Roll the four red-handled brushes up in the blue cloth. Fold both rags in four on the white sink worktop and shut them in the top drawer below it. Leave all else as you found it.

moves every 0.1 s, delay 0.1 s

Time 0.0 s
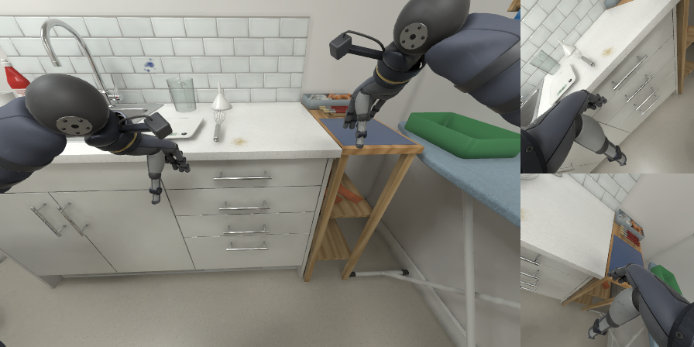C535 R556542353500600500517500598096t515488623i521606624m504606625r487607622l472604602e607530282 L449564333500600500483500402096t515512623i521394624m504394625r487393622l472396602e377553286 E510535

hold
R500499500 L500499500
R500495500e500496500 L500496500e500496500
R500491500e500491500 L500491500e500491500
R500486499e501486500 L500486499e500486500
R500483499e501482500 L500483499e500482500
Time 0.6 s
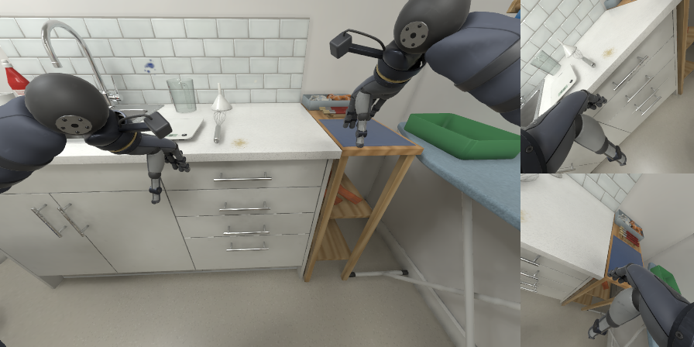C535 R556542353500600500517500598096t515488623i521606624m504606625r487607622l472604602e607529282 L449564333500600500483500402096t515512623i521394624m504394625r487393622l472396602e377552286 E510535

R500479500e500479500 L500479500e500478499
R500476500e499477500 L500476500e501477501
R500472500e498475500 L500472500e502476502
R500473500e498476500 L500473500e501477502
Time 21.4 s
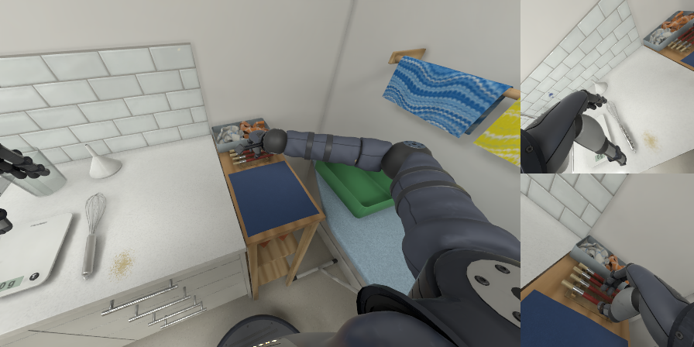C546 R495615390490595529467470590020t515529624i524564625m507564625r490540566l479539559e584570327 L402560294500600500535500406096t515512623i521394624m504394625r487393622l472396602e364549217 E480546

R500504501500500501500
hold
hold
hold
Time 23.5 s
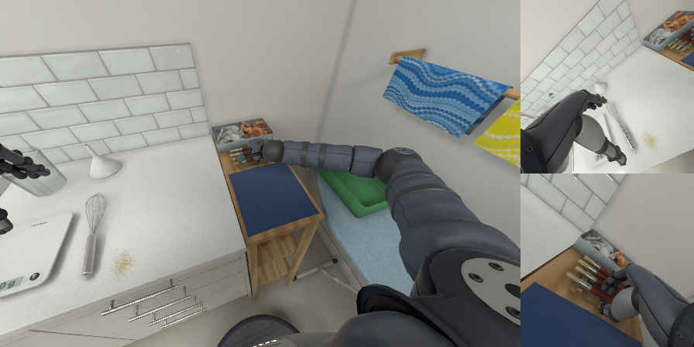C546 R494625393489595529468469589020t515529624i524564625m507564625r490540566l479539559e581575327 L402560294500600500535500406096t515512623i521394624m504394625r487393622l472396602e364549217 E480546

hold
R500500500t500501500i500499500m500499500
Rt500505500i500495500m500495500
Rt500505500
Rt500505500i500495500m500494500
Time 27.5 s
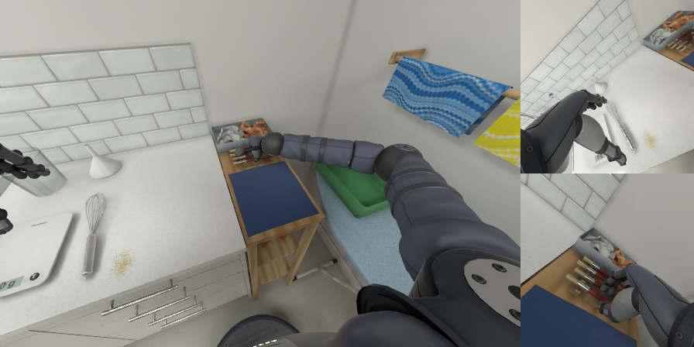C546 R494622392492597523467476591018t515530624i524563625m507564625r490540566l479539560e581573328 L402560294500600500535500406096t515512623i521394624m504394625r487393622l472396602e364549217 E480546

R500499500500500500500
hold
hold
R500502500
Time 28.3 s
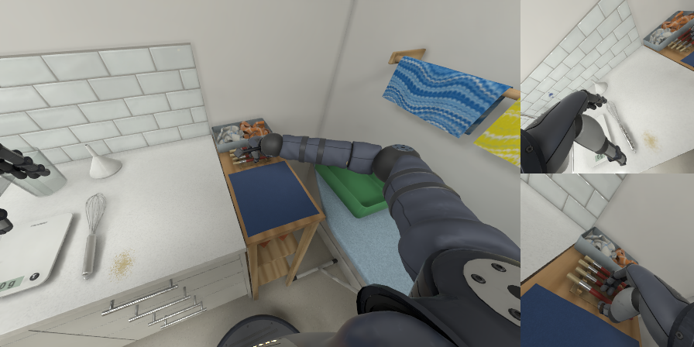C546 R494624393492597523467476591018t515530624i524563625m507564625r490540566l479539560e580573328 L402560294500600500535500406096t515512623i521394624m504394625r487393622l472396602e364549217 E480546

R500505501
R500506501
R500506501
R499505501
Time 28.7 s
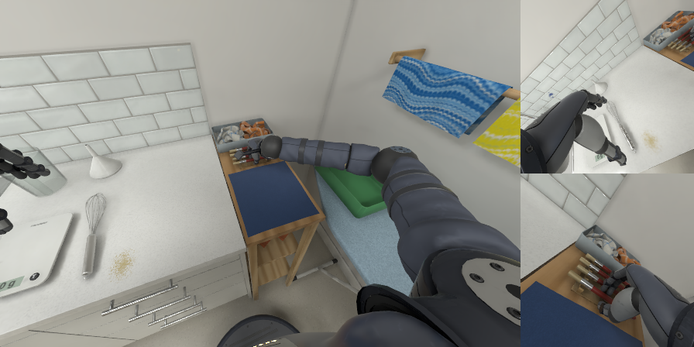C546 R494626393492597523467476591018t515530624i524563625m507564625r490540566l479539560e580574328 L402560294500600500535500406096t515512623i521394624m504394625r487393622l472396602e364549217 E480546

R499503501
hold
hold
hold
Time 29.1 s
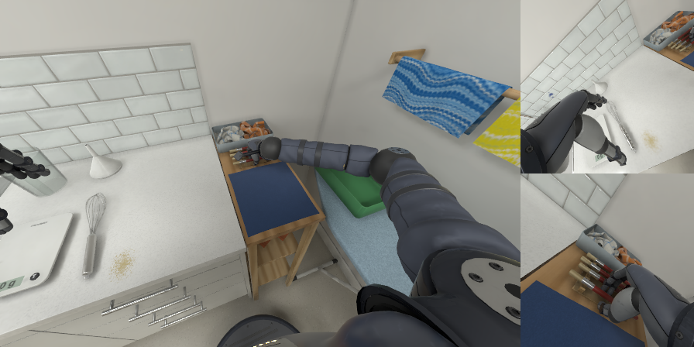C546 R493627394492597523467476591018t515530624i524563625m507564625r490540566l479539560e579575328 L402560294500600500535500406096t515512623i521394624m504394625r487393622l472396602e364549217 E480546

hold
Rt499501500m500499500
Rt499504500i500496500m500496500
hold
Rt500504500i500496500m500495500
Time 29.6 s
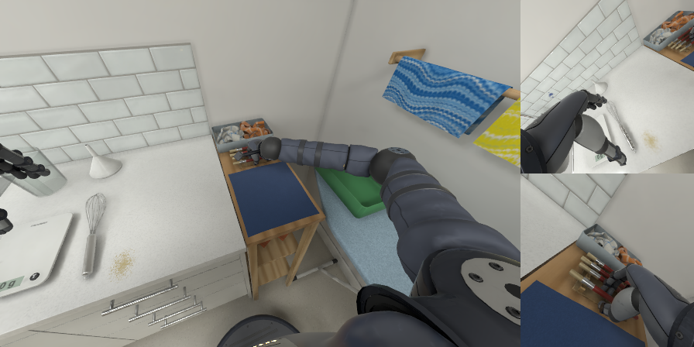C546 R493627393492597523467476591014t515532624i524561625m507561625r490540566l479539560e579575328 L402560294500600500535500406096t515512623i521394624m504394625r487393622l472396602e364549217 E480546

Rt500503500i500496500m500495500
Rt500499500i500496500m500495500
Ri500496500m500495500
Ri500495500m500495500
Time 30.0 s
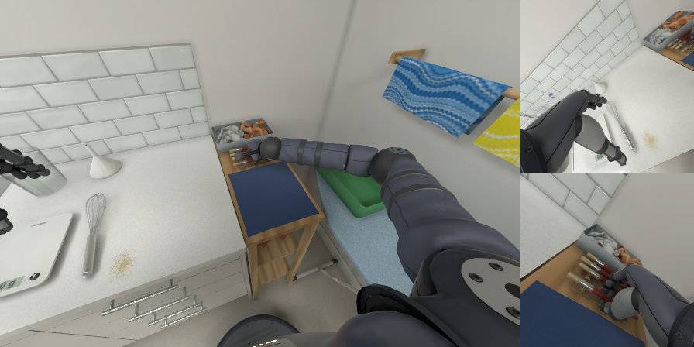C546 R493627394492597523467476591008t515533624i524556625m507555625r490540566l479539560e579575328 L402560294500600500535500406096t515512623i521394624m504394625r487393622l472396602e364549217 E480546

Rt500499500i500495500m499500500
Rt500502500i500500499m499499499
Rt501508498i499498498m499496498r500500499l500500499
Rt501513496i498496498m500493497r500500497l501500497
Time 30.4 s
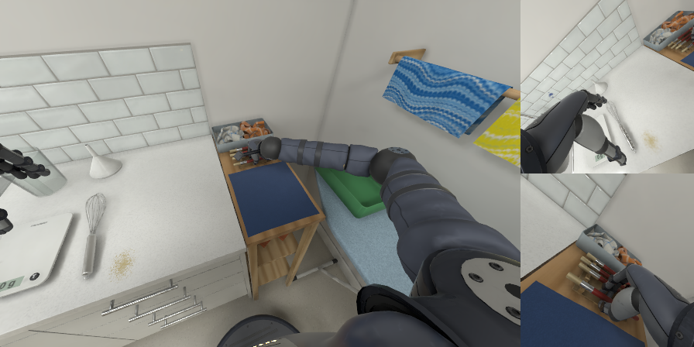C546 R493627394492597523467476591006t515533624i524553625m506553625r490540566l478539560e579575328 L402560294500600500535500406096t515512623i521394624m504394625r487393622l472396602e364549217 E480546

Rt502514495i499495498
R500500501t502513496r500500497l501501497
Rr500500497l501500497
Rt501511497r500500497l500500498
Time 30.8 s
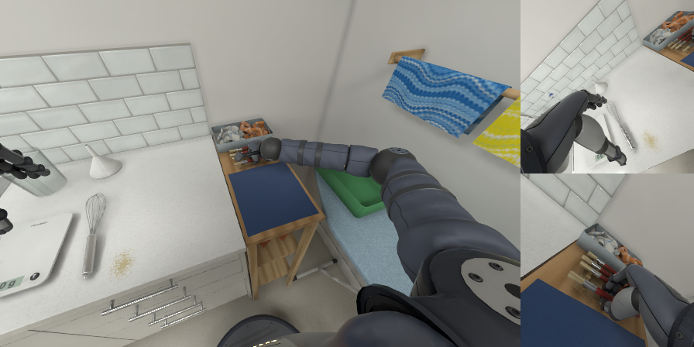C546 R493628393492597522467476591000t515536623i523549623m506548623r490540562l479540556e579575328 L402560294500600500535500406096t515512623i521394624m504394625r487393622l472396602e364549218 E480546

Rr500500497l500500498
Rr500501497l500500498
Rl500501498
Rr500501498l500501498
hold
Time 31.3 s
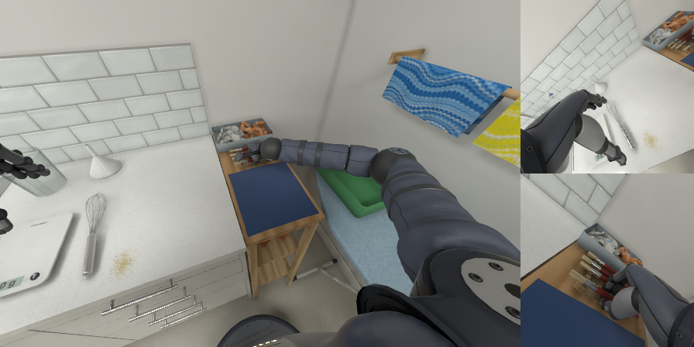C546 R493628393492597522467476591000t515536623i523549623m506548623r490541558l479540553e579575328 L402560294500600500535500406096t515512623i521394624m504394625r487393622l472396602e364549218 E480546

Rt501509497r499501498l500501499
Rt501508497i500501500
R499498503t501507498i500501501m500501500r500501499l500501499
R499497503r500502499
R499496503t501506498
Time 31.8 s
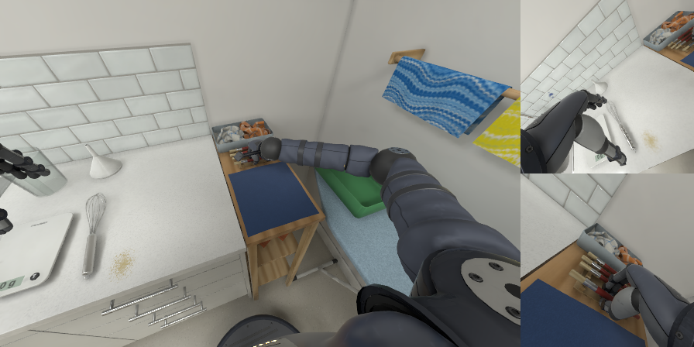C546 R493627393492597522467476591000t515536624i523550624m506548623r490542556l478542551e579575328 L402560294500600500535500406096t515512623i521394624m504394625r487393622l472396602e364549217 E480546

R500495502i500501500
R500495502t501505498m500501501
R500496501t500503500i500499500m500499501r500500501l500500501
R500495500t500503499
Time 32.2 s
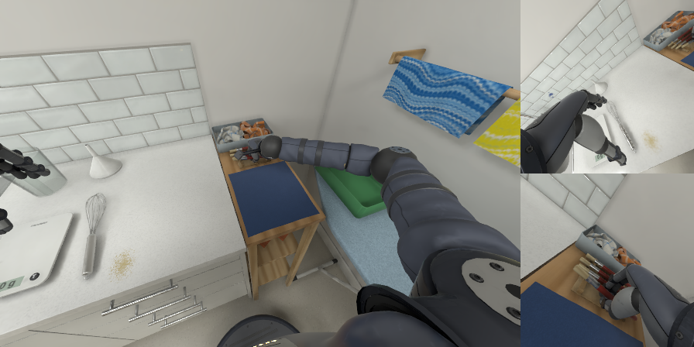C546 R493626394492597523467476591000t516539622i523551624m506550624r490543556l478542551e579574328 L402560294500600500535500406096t515512623i521394624m504394625r487393622l472396602e364549217 E480546

R500494499t499499502i501499501m500501501r500497510l501497509
R500494500t499500502m500501501
R500494500t499501501
R500494500t500505500
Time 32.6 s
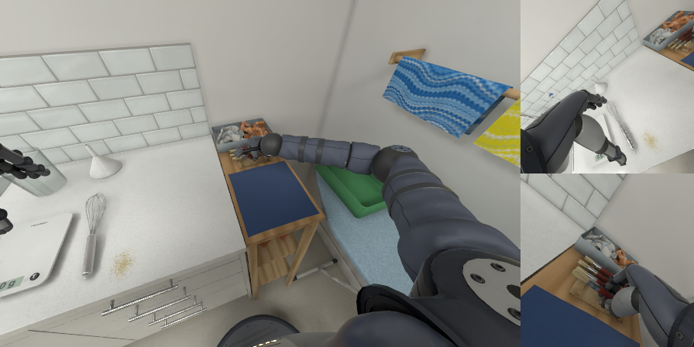C546 R493623393492597523467476591000t515539625i524551625m506550625r490540565l479539559e580574328 L402560294500600500535500406096t515512623i521394624m504394625r487393622l472396602e364549217 E480546

R501493500t500503499i499499500m500499500
R500492500t501507497i499497499m500497498r500500498l500501498
R500494500t501507497i498496498m500496498r500500497l501500497
Rt501508497i499496498m500496498r500500497l501500497
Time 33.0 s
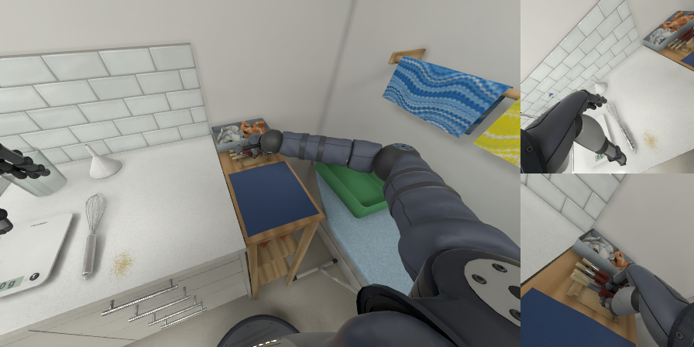C546 R493620394492597523467476591000t515541624i524550625m506550625r490540564l479539558e580572328 L402560294500600500535500406096t515512623i521394624m504394625r487393622l472396602e364549217 E480546

Rr500500497l501501497
Rt501506498i499497499r500500497l501500497
R500500499t500503499i500498500m499498499r500500497l500500498
R501500496r500501498l500501498e502497500
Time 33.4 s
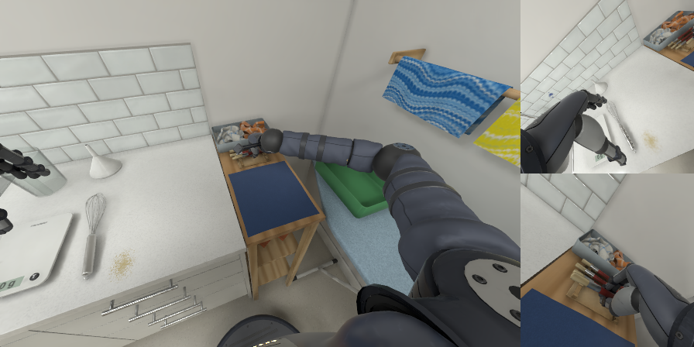C546 R493620393492597523467476591000t515541624i524550625m506549625r490540560l479539554e580572328 L402560294500600500535500406096t515512623i521394624m504394625r487393622l472396602e364549217 E480546

R502500493499500500500l500501499
R503500491i499498499
R504501489499500500500
R505501489498500499500
